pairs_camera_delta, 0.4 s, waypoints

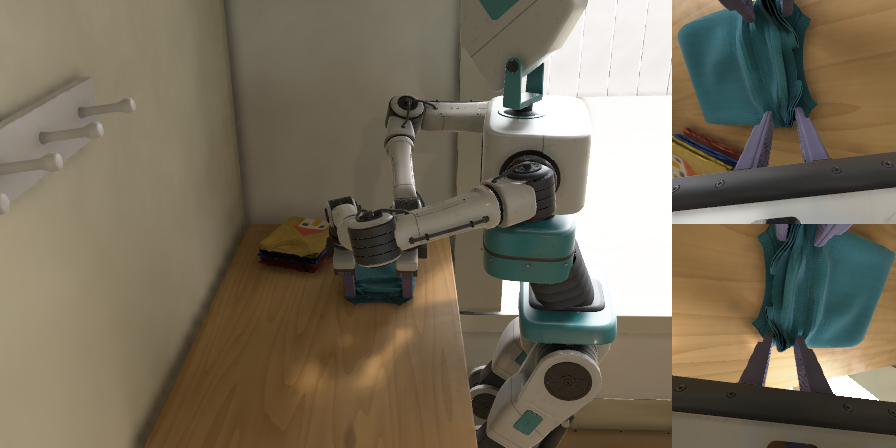R 173 149 1761, 8 67 74, 9 -74 66, 32. L 36 147 1777, 9 67 74, -8 74 -67, 32. Base. Camera 887, -4 -91 -40

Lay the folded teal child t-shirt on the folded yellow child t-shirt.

R: position x=-5 y=-53 z=-34 rotation rx=-12.3 ry=+0.2 rz=+1.7 | L: position x=-4 y=-48 z=-48 rotation rx=-13.0 ry=+3.3 rz=+4.5
